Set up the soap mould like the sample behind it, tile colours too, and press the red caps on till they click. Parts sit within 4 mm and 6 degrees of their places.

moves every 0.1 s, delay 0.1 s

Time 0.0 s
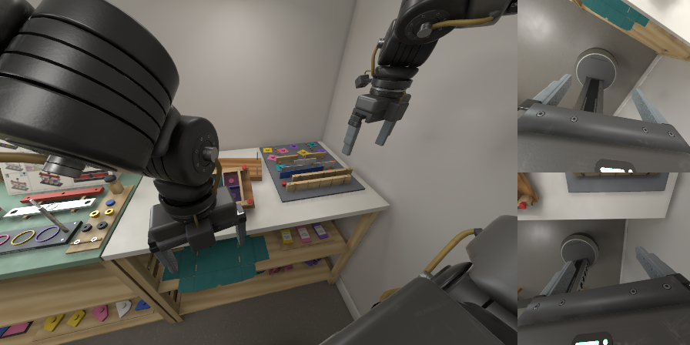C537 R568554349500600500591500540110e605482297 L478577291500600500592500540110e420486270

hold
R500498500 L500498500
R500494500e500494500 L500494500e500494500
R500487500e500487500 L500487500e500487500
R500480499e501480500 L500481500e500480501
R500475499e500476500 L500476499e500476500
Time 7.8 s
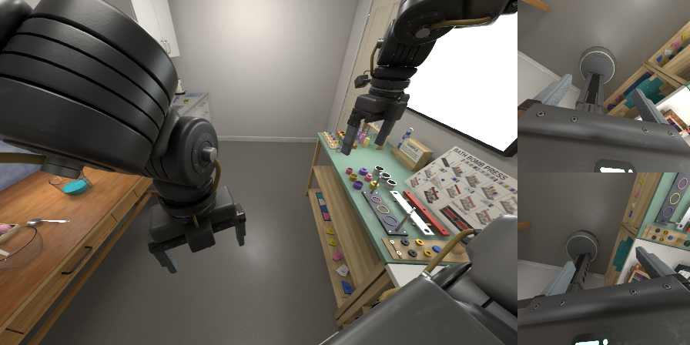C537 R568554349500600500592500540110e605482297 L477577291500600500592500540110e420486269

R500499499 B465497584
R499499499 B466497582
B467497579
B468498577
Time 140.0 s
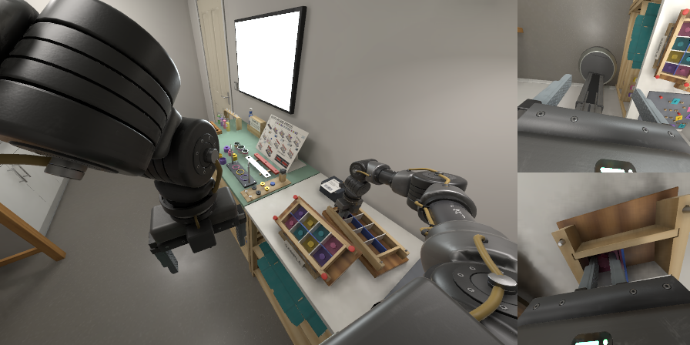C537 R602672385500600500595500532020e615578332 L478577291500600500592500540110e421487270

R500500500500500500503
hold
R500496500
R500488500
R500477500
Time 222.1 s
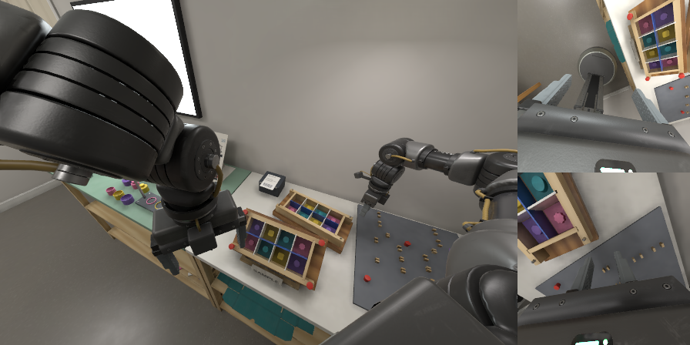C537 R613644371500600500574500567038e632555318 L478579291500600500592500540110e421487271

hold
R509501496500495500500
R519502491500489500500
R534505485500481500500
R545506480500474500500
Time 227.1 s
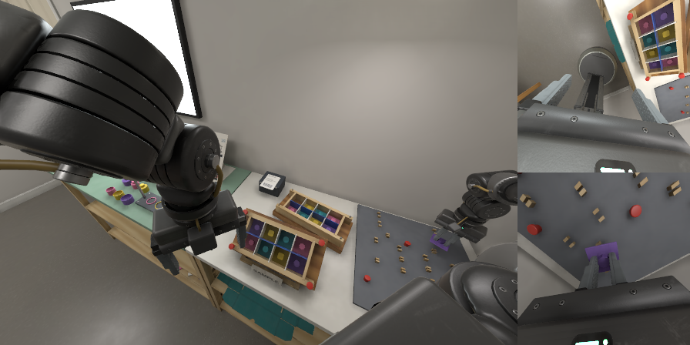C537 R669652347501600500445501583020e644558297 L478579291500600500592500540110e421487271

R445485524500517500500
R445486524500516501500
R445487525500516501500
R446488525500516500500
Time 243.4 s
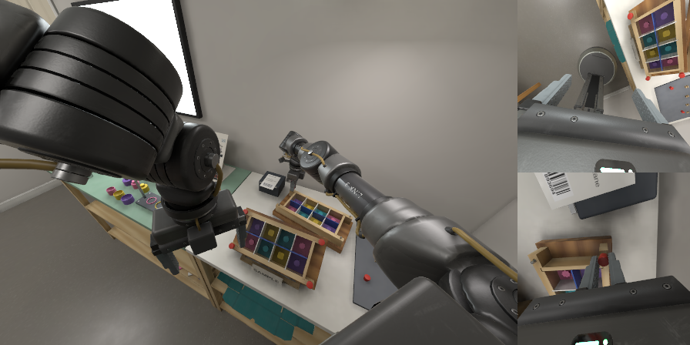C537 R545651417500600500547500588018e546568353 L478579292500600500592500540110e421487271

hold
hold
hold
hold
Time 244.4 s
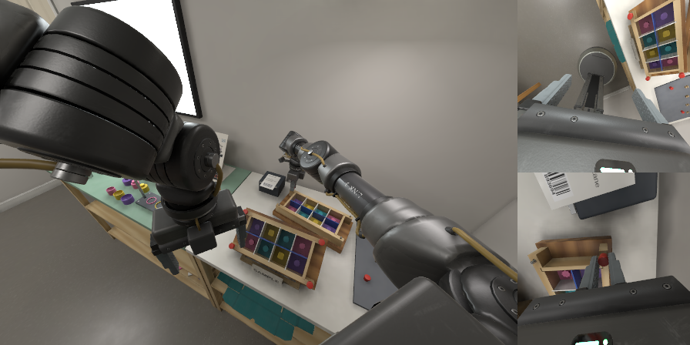C537 R545651417500600501547499588018e546568353 L478579292500600500592500540110e421487271

R500516500
R500518500
R500520500
R500503502
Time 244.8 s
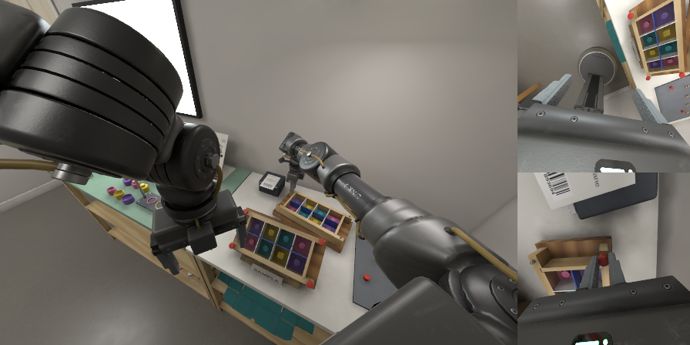C537 R545652418500600501548499588019e546569354 L478579292500600500592500540110e421487272

hold
R500501501
hold
hold
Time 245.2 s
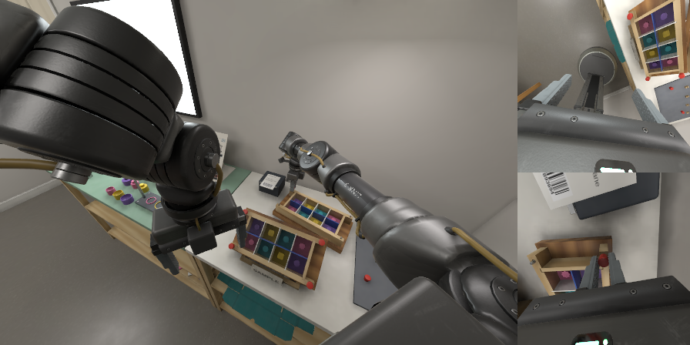C537 R544651416500600500547500588018e546568353 L478579291500600500592500540110e421487270

hold
R500501500500500500514
hold
hold
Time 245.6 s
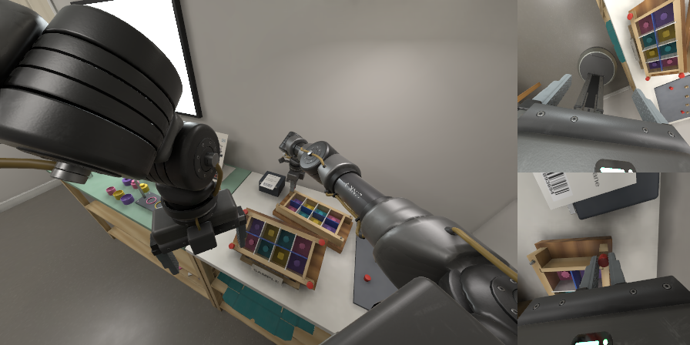C537 R545651416500600500547500588018e546568353 L478578291500600500592500540110e421487270

hold
hold
hold
R500495499
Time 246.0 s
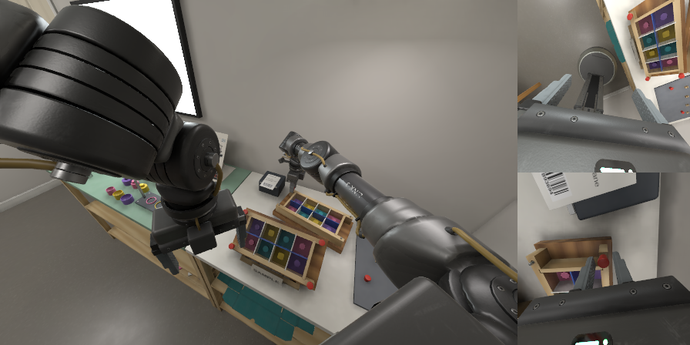C537 R545652416500600500547500588032e546568353 L478579291500600500592500540110e421487270

R500486500
R502481496
R506481489499500500500e534472505
R509484482499500500500
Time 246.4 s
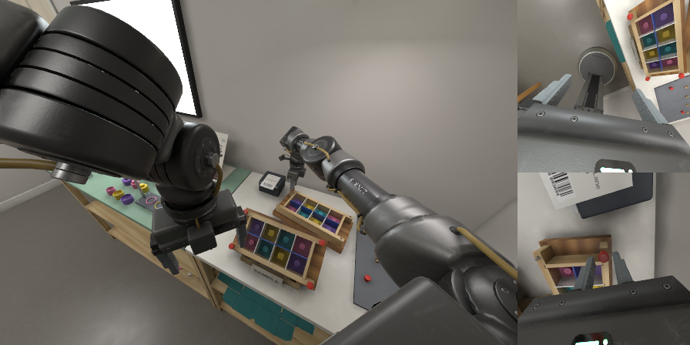C537 R546645414500600500548500588032e552562354 L478579291500600500592500540110e421487270

R511483480
R514485473
R519487463
R523491454500500500506e572479484
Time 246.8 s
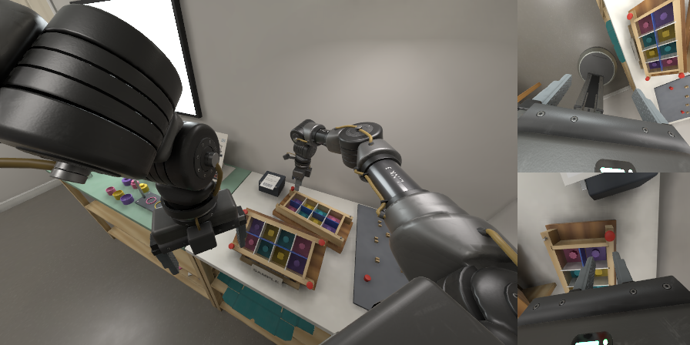C537 R551641405500600500548500588032e576553352 L478578291500600500592500540110e421487270

R526493448e565478480
R527496443e560484477
R527498443
R528500443
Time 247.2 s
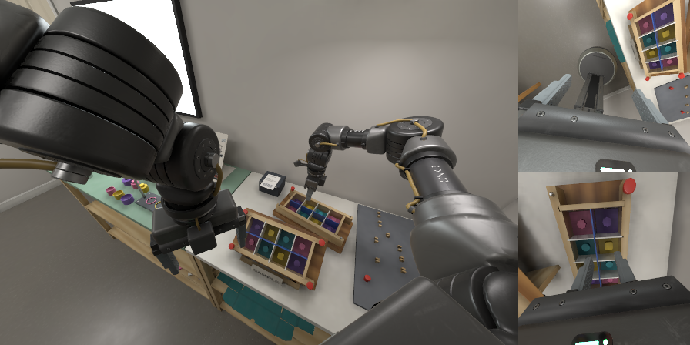C537 R562639382500600501548499588038e600548344 L478579291500600500592500540110e421487271

R528503445
R528505445
R527507445
R527509445
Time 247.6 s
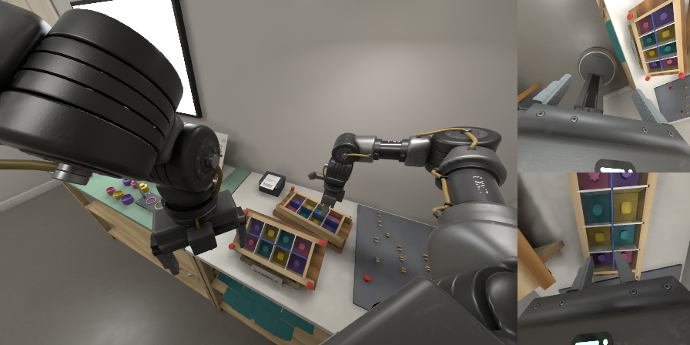C537 R572640361500600501548499588038e618550332 L478579291500600500592500540110e421487270

R527512445e537508466
R527514447
R526515447
R526517448
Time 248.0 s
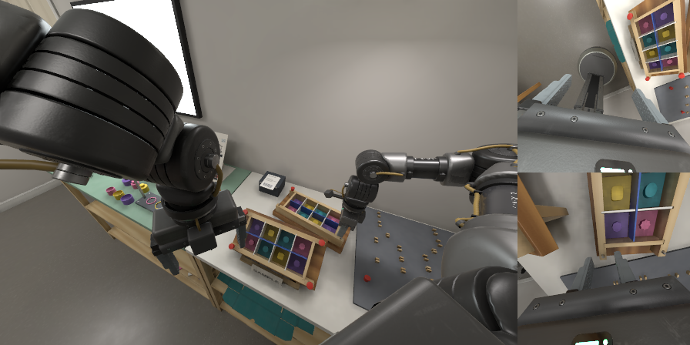C537 R583646341500600500548500588038e631554319 L478579291500600500592500540110e421487270

R526518448
R526520449
R525521451
R522522457
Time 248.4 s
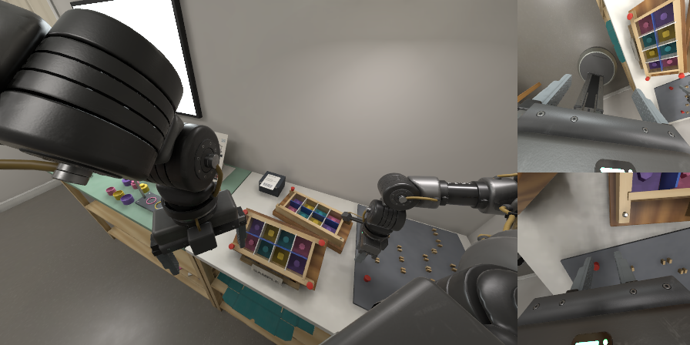C537 R591653324500600500548500588038e642559303 L478579291500600500592500540110e421487271

R517523467
R511521479
R505516490
R502510497
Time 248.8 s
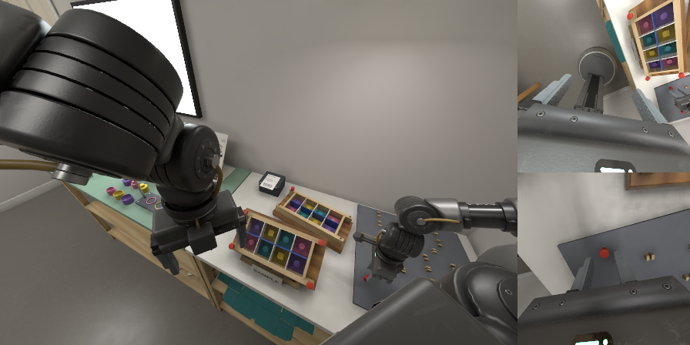C537 R596660315500600500548500588038e645559296 L478579291500600500592500540110e421487271

R500505500
hold
hold
hold
R500504502
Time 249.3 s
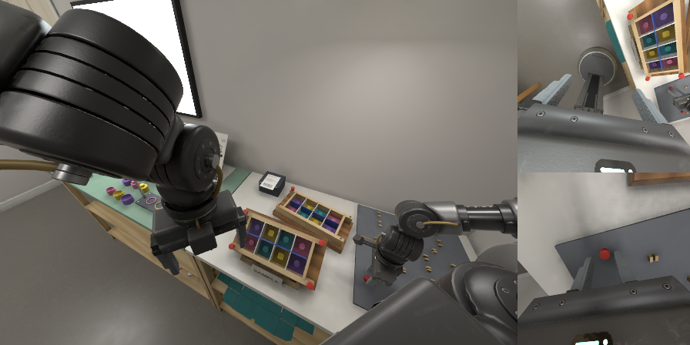C537 R596662315500600500548500588038e645560297 L478579291500600500592500540110e421487271

R500510503
R500513503
R499513501
R499508500
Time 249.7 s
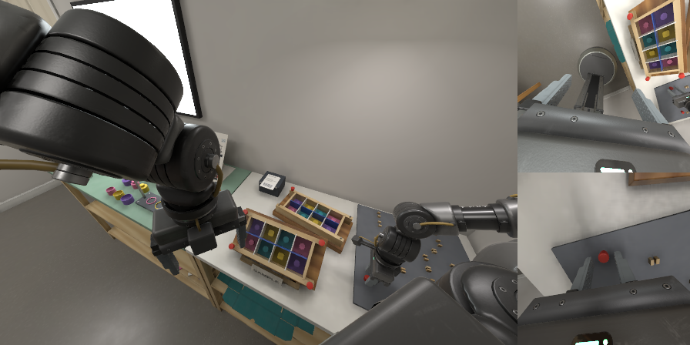C537 R596666316500600500548500588038e643560299 L478579291500600500592500540110e421487270

hold
R500500499
R500500499500499500462
hold
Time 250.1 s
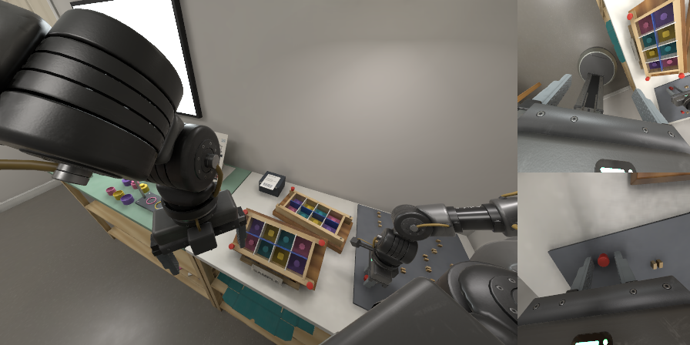C537 R596667315500600500547500588038e643560300 L478579291500600500592500540110e421487271

hold
hold
hold
hold
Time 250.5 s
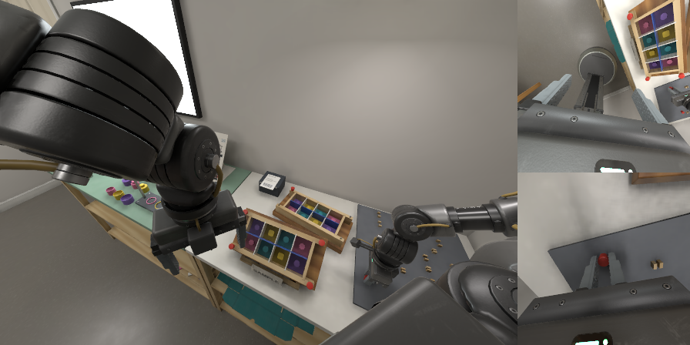C537 R596667315500600500547500588018e643560300 L478579291500600500592500540110e421487271

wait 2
R500494500
R499486502
R495475507
R490467514
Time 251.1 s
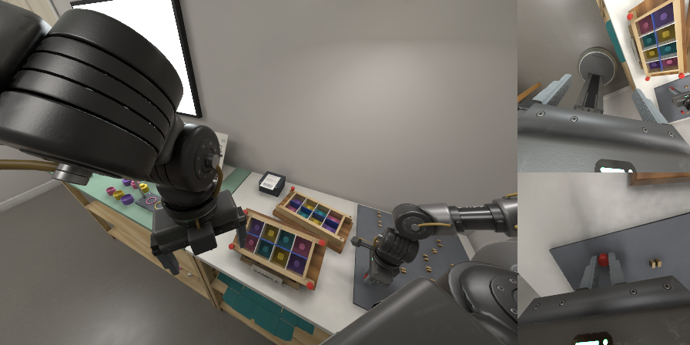C537 R596662316500600500547500588018e644560298 L478579291500600500592500540110e421487270

R483465526
R477468536
R472472543
R470476545
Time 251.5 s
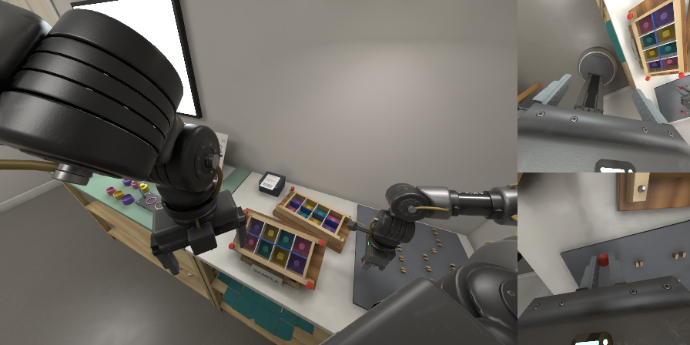C537 R589651326500600500547500588018e639558308 L478579291500600500592500540110e421487271

R470479546
R469481545
R467484544
R465486544e464485538
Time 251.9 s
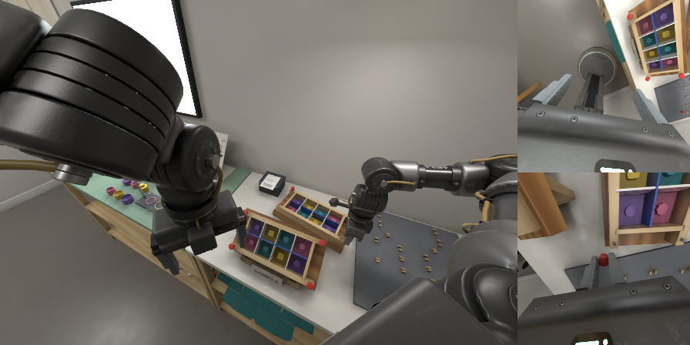C537 R578643344500600500547500588018e628555323 L478579291500600500592500540110e421487270

R463489543e459480538
R462490543e458481535
R459493540e455484533
R457495539e454485530
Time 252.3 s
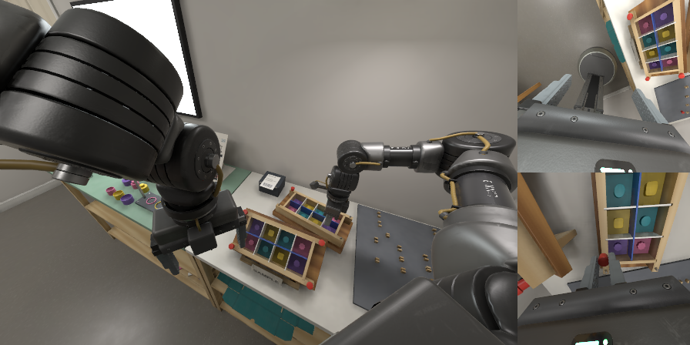C537 R564639360500600499547500588018e612548337 L478579291500600500592500540110e421487270

R456498537e451488528
R454501536
R453504534
R453505534
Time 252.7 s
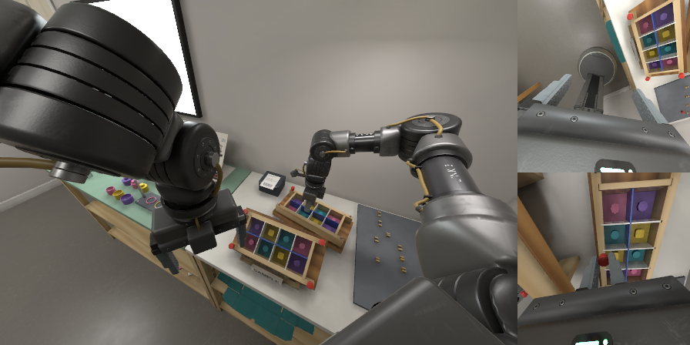C537 R547638374500600499547500588018e592545347 L478578291500600500592500540110e421487270

R454507532
R456509530
R464513525
R474515518
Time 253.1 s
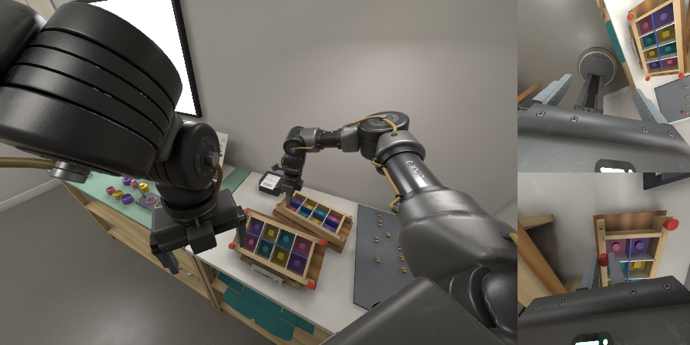C537 R530641386500600499547501588018e572549353 L478578291500600500592500540110e421487270

R487515509
R496511503
R501507500
hold
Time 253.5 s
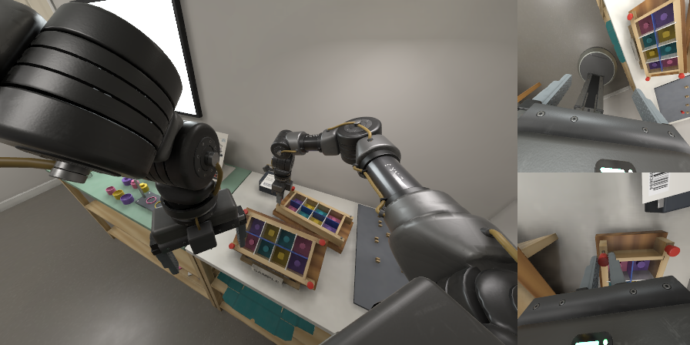C537 R525646390500600500547500588018e567552354 L478578291500600500592500540110e421487270

hold
hold
hold
R499501500
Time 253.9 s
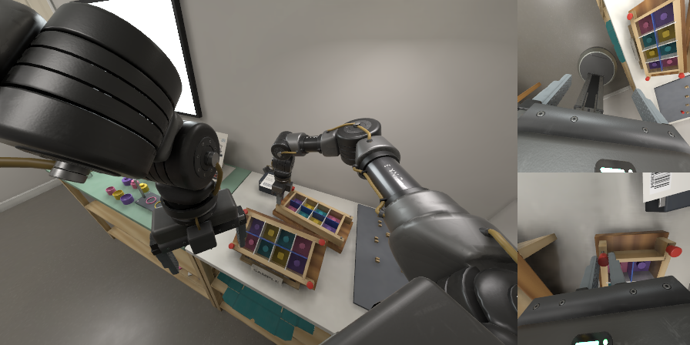C537 R525646390500600500547500588018e567552354 L478578291500600500592500540110e421487270

R499503500
R499505500e498501501
R500505500e498501500
R500505500e498501500
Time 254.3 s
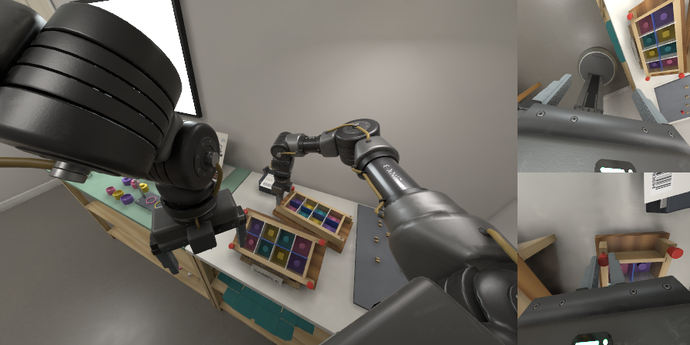C537 R524648390500600500547500588018e566553354 L478578291500600500592500540110e421487270

R500505499
R500506499
R500506500
R500506500
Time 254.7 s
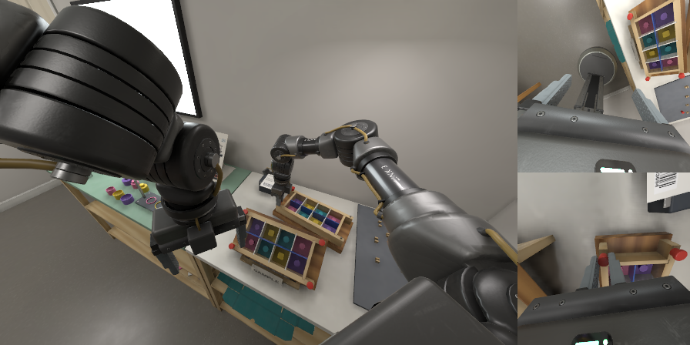C537 R525650390500600500547500588018e566554354 L478579291500600500592500540110e421487270

R500505500
R499506500
R499508500
R500500501
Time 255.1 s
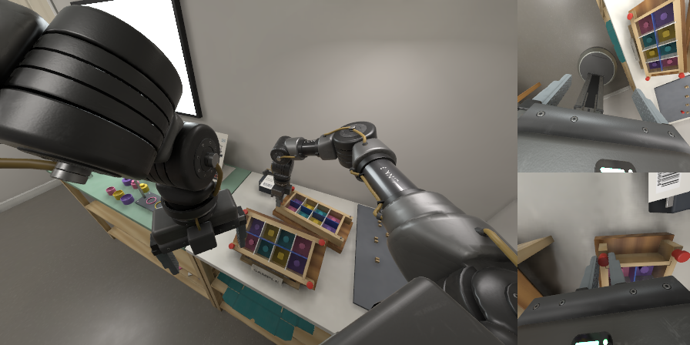C537 R525651391500600500547500588018e565555355 L478579292500600500592500540110e421487271

R500500500
hold
hold
hold
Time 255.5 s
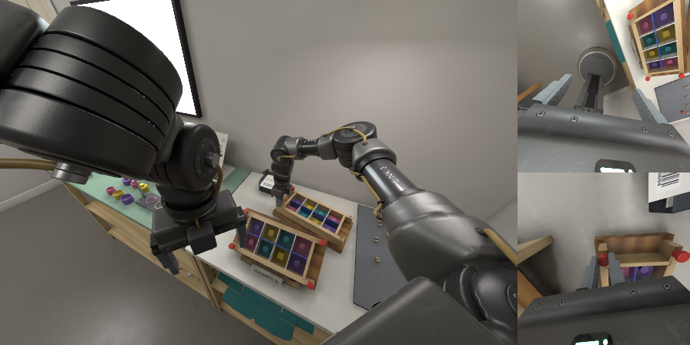C537 R525651390500600500547500588018e566554354 L478579291500600500592500540110e421487270

hold
hold
R500503500
R500505500
R500507500
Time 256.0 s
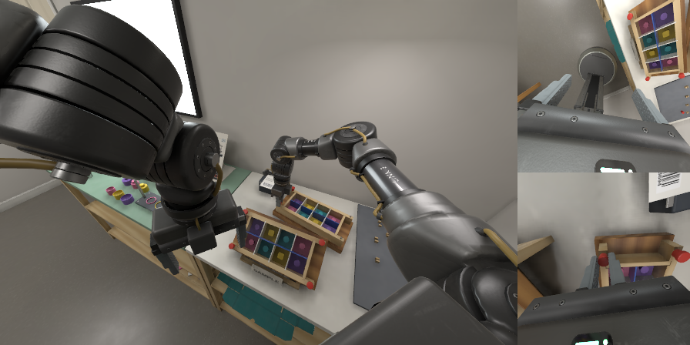C537 R525651390500600500547500588018e566555354 L478578291500600500592500540110e421487270

R500510500
R500512500
R500515500
R499516500
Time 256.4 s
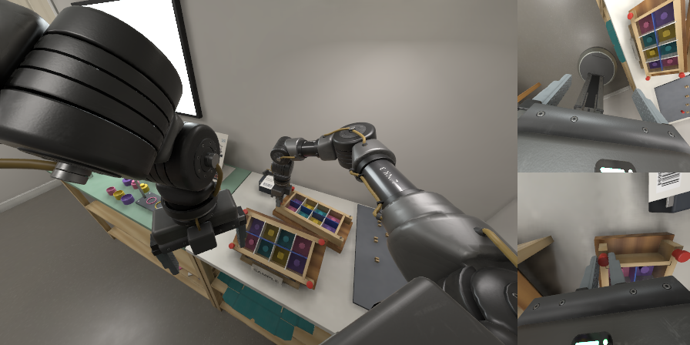C537 R525651391500600500547500588018e565555355 L478579292500600500592500540110e421487271

R500502502
R500501501
hold
hold
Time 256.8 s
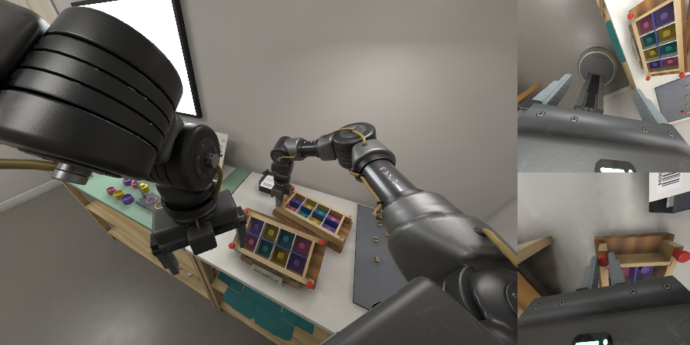C537 R525651390500600499547500588018e566555354 L478579291500600500592500540110e421487270

hold
hold
R499501501500500500514
R499501500
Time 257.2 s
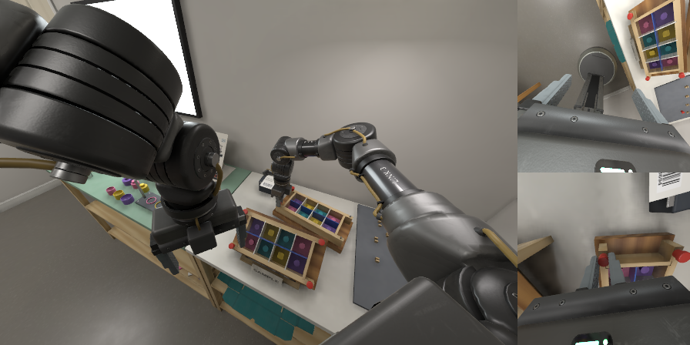C537 R525651390500600500547500588018e566555354 L478578291500600500592500540110e421487270

hold
hold
R500499500
R500491499
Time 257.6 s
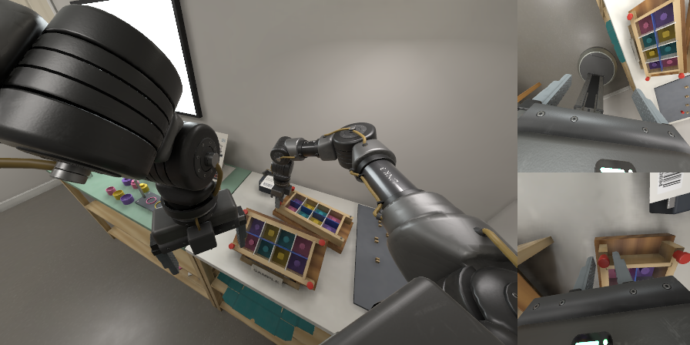C537 R524651390500600500547500588032e566555354 L478578291500600500592500540110e421487270

R502482499500499500500
R514477493500494500500
R530478485500487500500
R544486477500482500500
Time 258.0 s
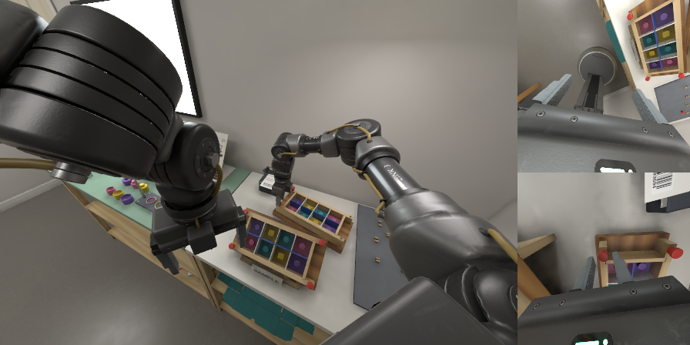C537 R528645388500600500543500590032e573550353 L478579291500600500592500540110e421487270

R552494473500480501506
R555501471499480500500e558492482
R555503471499480500500
R554504471499480500500
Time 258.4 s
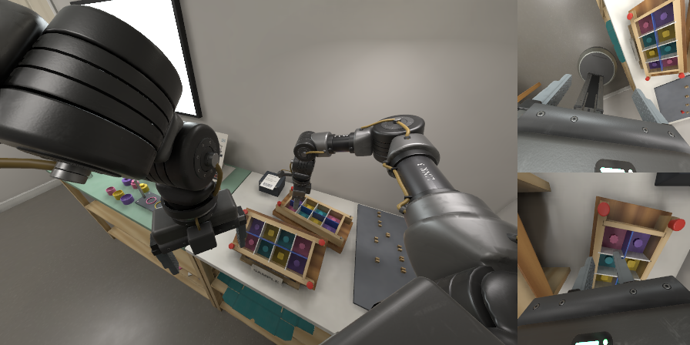C537 R546643379500600500518500598038e594547346 L478578291500600500592500540110e420487270

R554504472500480500500
R554505471500480500500
R555505471500480500500
R555505471499480499500
